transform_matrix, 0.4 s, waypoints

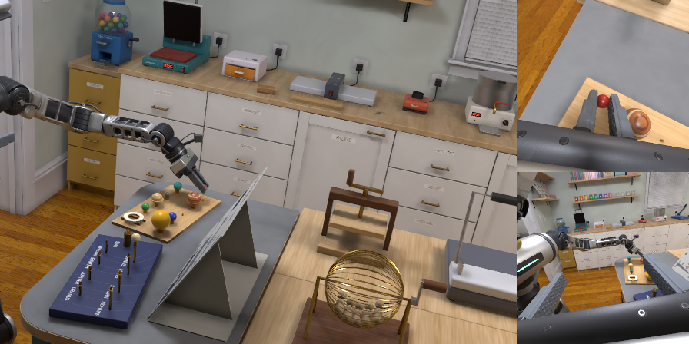R 372 -97 1257, -26 96 -7, 95 27 13, 110. L 471 618 943, 65 28 -70, 40 -92 0, 17. Camera 1536 -968 1826, -45 81 -39, 84 53 13
right matrix: -0.143 0.955 -0.261 0.372 0.033 0.268 0.963 -0.097 0.989 0.129 -0.070 1.257; gripper: 0.110
left matrix: 0.643 0.399 0.653 0.471 0.280 -0.917 0.284 0.618 0.712 0.000 -0.702 0.943; gripper: 0.017

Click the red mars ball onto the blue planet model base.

left matrix: 0.664 0.344 0.664 0.487 0.244 -0.939 0.243 0.559 0.707 0.001 -0.707 1.033; gripper: 0.009
